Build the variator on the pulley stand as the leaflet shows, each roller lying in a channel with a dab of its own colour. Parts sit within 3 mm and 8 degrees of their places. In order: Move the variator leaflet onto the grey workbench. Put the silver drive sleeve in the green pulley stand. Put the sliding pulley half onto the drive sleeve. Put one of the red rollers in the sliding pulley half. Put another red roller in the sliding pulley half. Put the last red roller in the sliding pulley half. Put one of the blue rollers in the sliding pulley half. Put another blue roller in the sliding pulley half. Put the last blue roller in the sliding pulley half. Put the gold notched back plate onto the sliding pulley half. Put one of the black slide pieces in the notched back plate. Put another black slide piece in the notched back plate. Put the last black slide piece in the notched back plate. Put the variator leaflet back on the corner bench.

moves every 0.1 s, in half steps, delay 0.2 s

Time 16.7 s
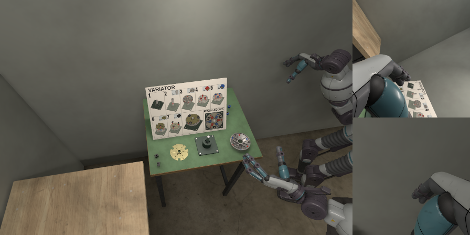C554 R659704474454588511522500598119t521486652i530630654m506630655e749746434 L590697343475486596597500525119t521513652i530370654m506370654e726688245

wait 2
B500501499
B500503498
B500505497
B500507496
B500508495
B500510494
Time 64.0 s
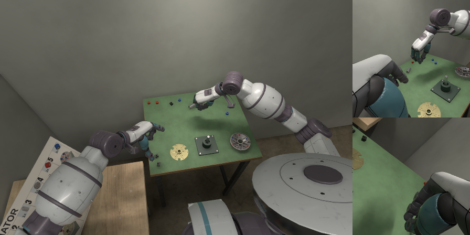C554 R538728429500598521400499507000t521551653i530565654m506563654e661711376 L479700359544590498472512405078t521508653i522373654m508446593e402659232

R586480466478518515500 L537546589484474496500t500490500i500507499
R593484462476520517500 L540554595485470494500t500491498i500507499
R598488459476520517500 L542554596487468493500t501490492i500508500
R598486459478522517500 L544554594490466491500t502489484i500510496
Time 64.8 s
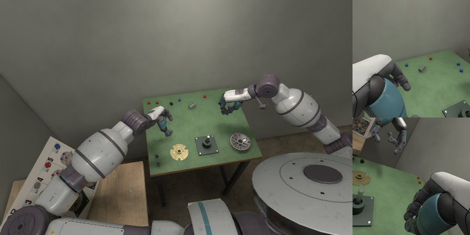C554 R569719414483598498407484533000t521551653i530565654m506563654e692714357 L494716392553585498507493400036t524479639i522399651m508446593e400670273

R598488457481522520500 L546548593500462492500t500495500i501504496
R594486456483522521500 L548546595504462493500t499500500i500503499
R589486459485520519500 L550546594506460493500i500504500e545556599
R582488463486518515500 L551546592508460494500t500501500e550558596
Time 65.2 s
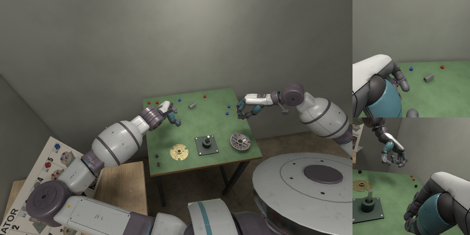C554 R588717405468594489416477550000t521551653i530565654m506563654e713711337 L503726412558581509530490405024t525472633i525410635m508446593e405678293

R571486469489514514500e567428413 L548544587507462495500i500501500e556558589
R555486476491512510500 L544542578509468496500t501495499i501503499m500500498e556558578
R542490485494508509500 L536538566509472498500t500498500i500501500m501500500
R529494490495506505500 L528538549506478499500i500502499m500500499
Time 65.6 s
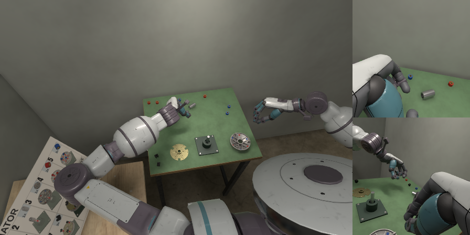C554 R604713397456589486426473562000t521551653i530565654m506563654e730699316 L513735431557578527553491416022t524472633i525414635m508446593e414689312

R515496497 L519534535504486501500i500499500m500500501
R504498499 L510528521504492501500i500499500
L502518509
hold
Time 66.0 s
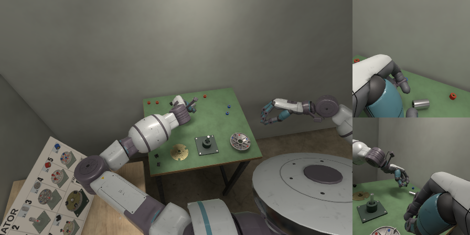C554 R610711395452586486430472566000t521551653i530565654m506563654e735689308 L519742442553576538565493424019t524470633i525415635m509446592e423698323

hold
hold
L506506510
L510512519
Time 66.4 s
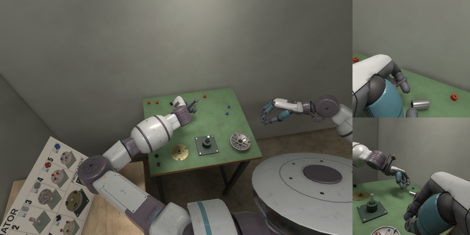C554 R610711395452586485430472566000t521551653i530565654m506563654e735689308 L519744443552575540566494425020t524470633i525414635m509446593e424700323

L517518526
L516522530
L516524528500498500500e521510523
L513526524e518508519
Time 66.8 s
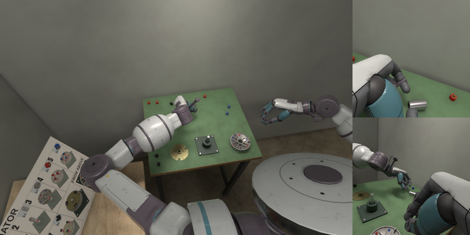C554 R610711395452586485430472566000t521551653i530565654m506563654e735690308 L521746446552576540566494425020t524470633i525414635m509446593e427702326

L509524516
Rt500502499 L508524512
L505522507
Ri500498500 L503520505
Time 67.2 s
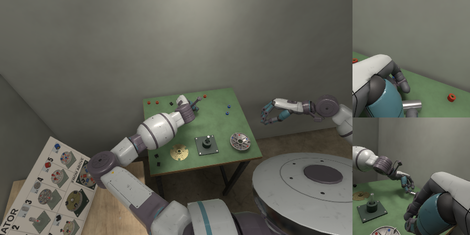C554 R610711395452586485430472566000t521551653i530565654m506563654e735689308 L524751451552576540566494425020t524470633i525414635m509446593e431704330

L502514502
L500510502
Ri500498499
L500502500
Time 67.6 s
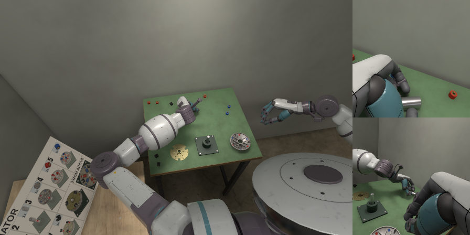C554 R610711395452586485430472566000t520550652i530565655m506563654e735689308 L525755452552576540567494426020t524470633i525414635m509446593e432706330

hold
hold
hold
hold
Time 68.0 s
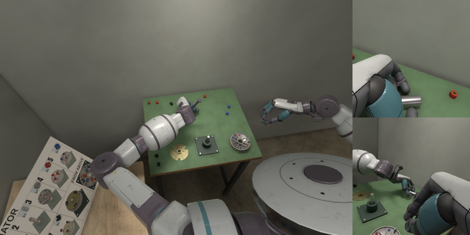C554 R610711395452586485430472566000t520550652i530565655m506563654e735689308 L525756452552576540567494426020t524470633i525414635m509446593e432706330

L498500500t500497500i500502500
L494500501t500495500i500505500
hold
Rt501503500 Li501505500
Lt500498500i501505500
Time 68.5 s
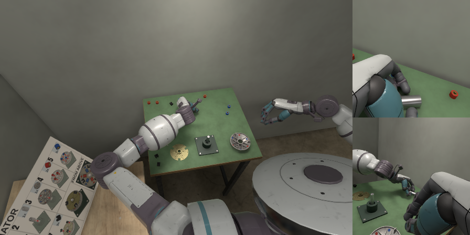C554 R610711395452586485430472566000t520550652i530565655m506563654e735689308 L524756452552576540567494426017t524468633i525416635m509446593e432706330

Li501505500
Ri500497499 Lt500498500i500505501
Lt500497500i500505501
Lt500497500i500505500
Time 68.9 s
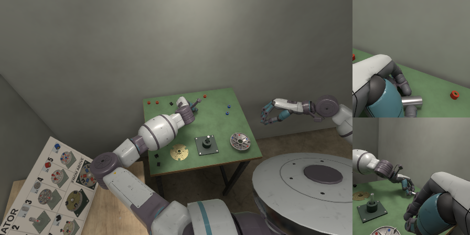C554 R610711395452586485430472566000t521551653i530565655m506563654e735689308 L524756452552576540567494426010t524464633i527422635m509446593e432706330

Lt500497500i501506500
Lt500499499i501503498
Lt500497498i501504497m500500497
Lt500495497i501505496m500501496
